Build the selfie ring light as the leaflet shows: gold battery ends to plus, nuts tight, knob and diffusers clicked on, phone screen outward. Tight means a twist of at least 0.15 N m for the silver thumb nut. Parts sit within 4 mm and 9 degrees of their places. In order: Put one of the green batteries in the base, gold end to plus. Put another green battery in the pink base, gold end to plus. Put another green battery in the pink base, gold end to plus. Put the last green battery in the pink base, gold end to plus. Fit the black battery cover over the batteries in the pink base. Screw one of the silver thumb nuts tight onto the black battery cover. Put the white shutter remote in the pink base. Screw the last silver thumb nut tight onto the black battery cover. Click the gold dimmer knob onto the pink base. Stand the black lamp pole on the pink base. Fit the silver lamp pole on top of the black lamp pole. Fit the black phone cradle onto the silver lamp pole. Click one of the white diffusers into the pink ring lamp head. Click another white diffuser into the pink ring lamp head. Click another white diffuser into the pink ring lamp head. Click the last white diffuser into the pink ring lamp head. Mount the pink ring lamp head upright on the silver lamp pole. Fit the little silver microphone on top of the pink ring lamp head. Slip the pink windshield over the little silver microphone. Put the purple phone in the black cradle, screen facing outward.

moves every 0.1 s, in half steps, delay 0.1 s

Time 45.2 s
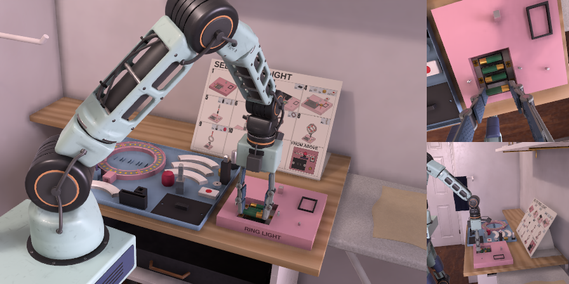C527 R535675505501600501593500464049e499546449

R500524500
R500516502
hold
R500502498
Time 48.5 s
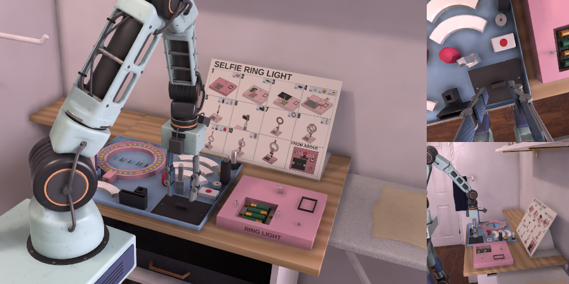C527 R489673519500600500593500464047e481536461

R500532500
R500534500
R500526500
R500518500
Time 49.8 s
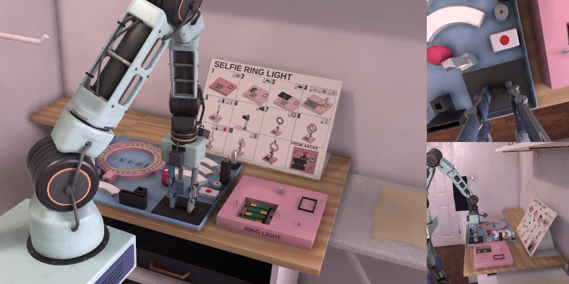C527 R489680519500600500593500464035e484540466

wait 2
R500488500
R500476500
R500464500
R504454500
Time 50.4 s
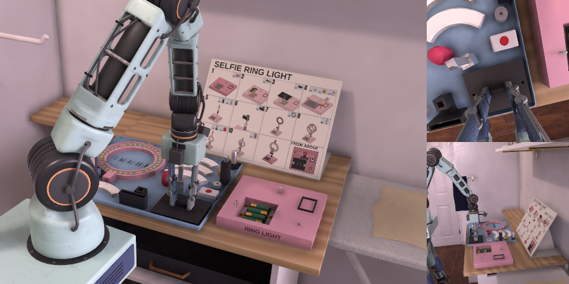C527 R489677519500600500593500464035e482538463

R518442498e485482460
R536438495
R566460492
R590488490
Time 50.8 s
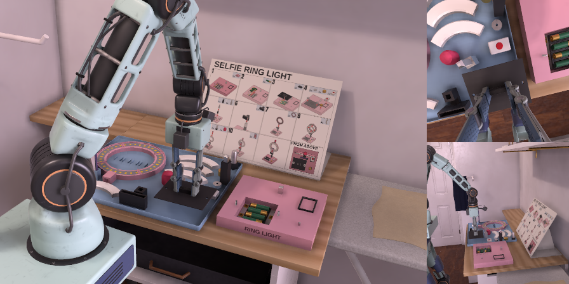C527 R495665518500600501593500464036e480535455

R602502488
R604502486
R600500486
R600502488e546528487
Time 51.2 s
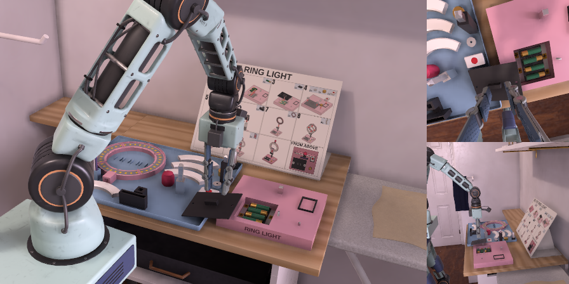C527 R517665515499600500593501464021e490540453

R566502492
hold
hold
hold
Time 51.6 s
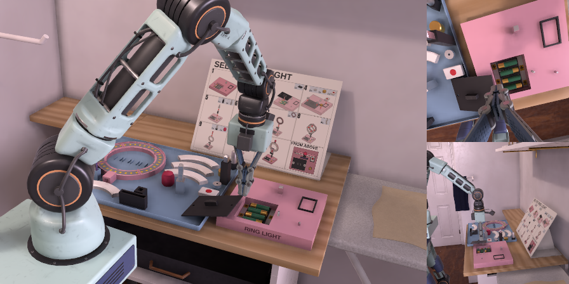C527 R528665514499600500593501464000e494543451

hold
R492486502498500498540
R478476505496502492540
R448486511492504480540
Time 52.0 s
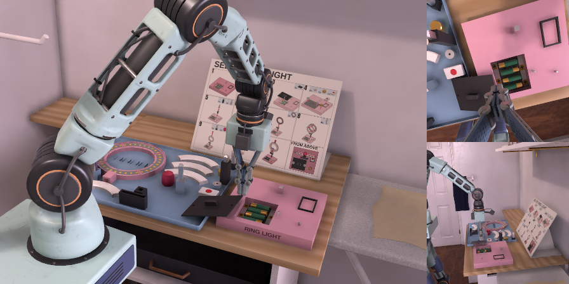C527 R527663514501600500593499464001e490540452

R422506516487508472540
R412514520485508468529
R422514516487506470500
R446518509491506478500
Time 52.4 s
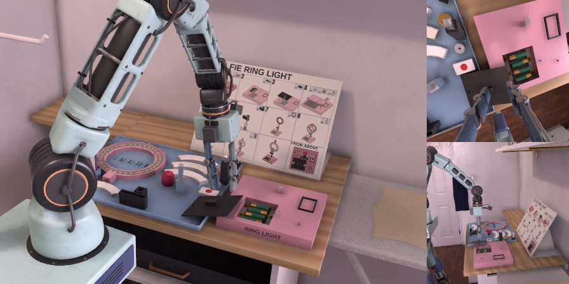C527 R510664518521597490589477461047e476535465

R472520503496504488500
R490514500498502496500
hold
hold
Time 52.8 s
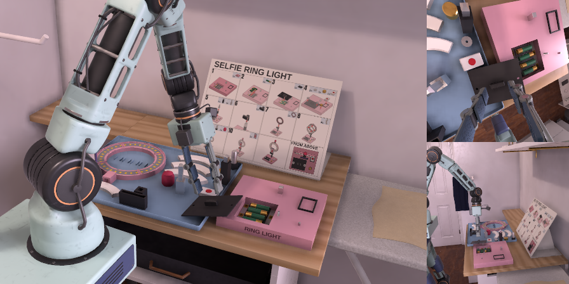C527 R505667518529595486585468459047e474536469

hold
R504514500
R508526498
R510532496e524516513
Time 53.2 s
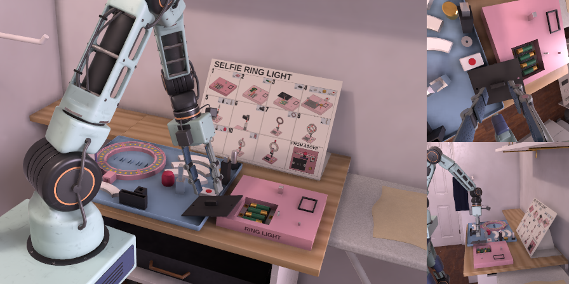C527 R505669518529595486586468459047e475538470

R508530494
R506526494
R504518498
R502508500
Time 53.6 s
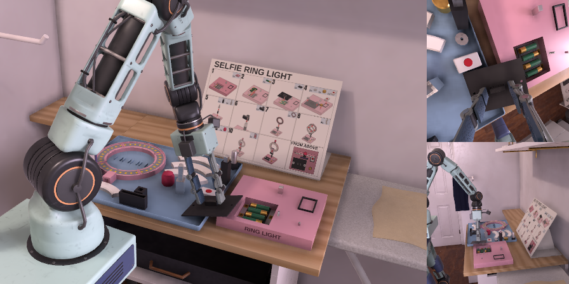C527 R507675517529595486586468459047e479540473

hold
hold
R500500500500500500460
R500500500500500500460
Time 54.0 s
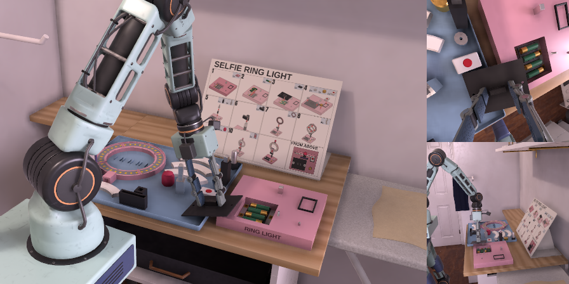C527 R507675517529595486586468459045e479540473

R500500500500500500460
R500500500500500500464
hold
hold
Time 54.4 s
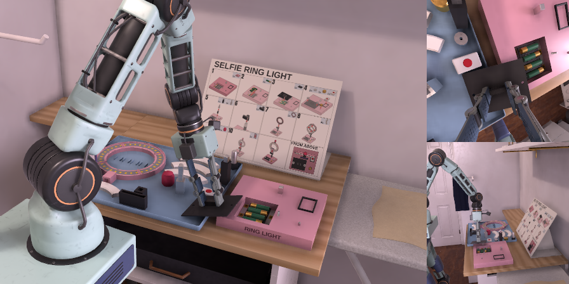C527 R507675517529595486586468459035e479540473

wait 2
R500488500
R500476500
R500466500
R506466500500500502500
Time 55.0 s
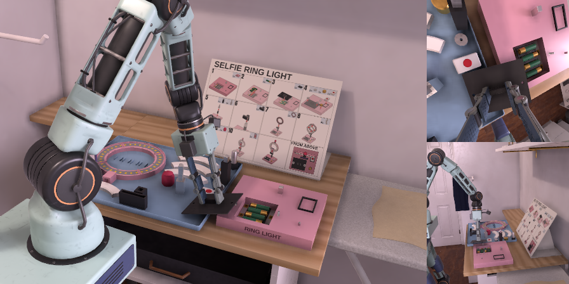C527 R507672517529595486586468459035e477538470

R534472495504498510500
R566480490508496518500
R590486486511494526500
R596492484511492528500e573526440
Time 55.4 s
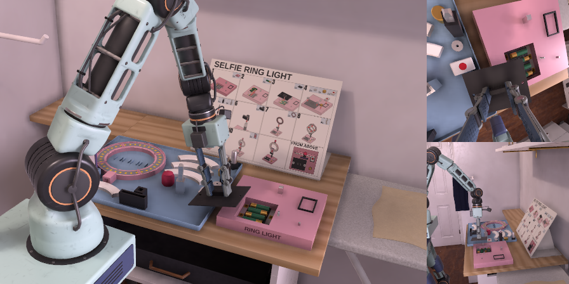C527 R517666516520598490589478460035e483538461

R590494486511492524500e575534444
R580496488512494520500
R554506491508496514500
R530516495504498508500
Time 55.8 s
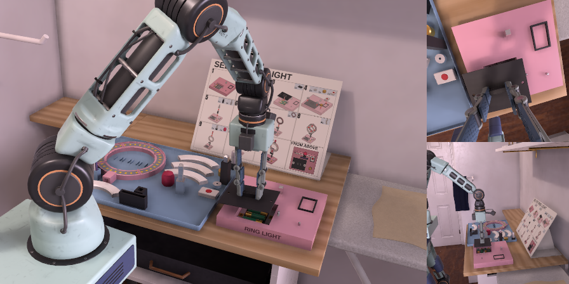C527 R535665513502600499593498463035e498545451

R512512498
hold
hold
hold
